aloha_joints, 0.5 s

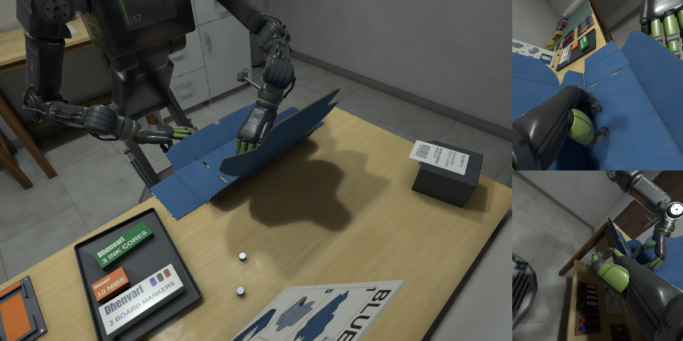R joints -22 23 -4 127 58 -67 -57, 279 -131 751, 15 18 -97, 36 91 22, 46, tips 51 88 76, 26 143 97, 4 153 102, -17 144 99, -18 39 55. L joints 49 19 -57 79 71 -67 -36, 491 -1 797, -2 0 -100, -18 98 0, 33, tips 15 -21 124, 21 -67 124, 4 -70 124, -13 -73 121, -27 -75 110. Torso joints 402. Base. Camera 965 -391 1327, -55 47 -70, 68 73 -5
[0.861, 0.327, -0.991, 1.379, 1.237, -1.166, -0.634, 0.34, 0.015, -0.021, 0.124, 0.021, -0.067, 0.124, 0.004, -0.070, 0.124, -0.013, -0.073, 0.121, -0.027, -0.075, 0.110, -0.390, 0.406, -0.063, 2.213, 1.009, -1.175, -0.993, 0.48, 0.051, 0.088, 0.076, 0.026, 0.143, 0.097, 0.004, 0.153, 0.102, -0.017, 0.144, 0.099, -0.018, 0.039, 0.055, 0.402, 0.000, 0.000, 0.000]

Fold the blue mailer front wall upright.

[0.835, 0.327, -0.992, 1.360, 1.243, -1.139, -0.664, 0.33, 0.015, -0.024, 0.124, 0.021, -0.070, 0.125, 0.004, -0.071, 0.125, -0.013, -0.073, 0.121, -0.027, -0.076, 0.110, -0.037, 0.448, -0.177, 2.218, 0.948, -1.463, -0.745, 0.47, 0.052, 0.087, 0.075, 0.026, 0.143, 0.097, 0.005, 0.153, 0.102, -0.021, 0.149, 0.091, -0.019, 0.038, 0.055, 0.401, 0.000, 0.000, 0.001]
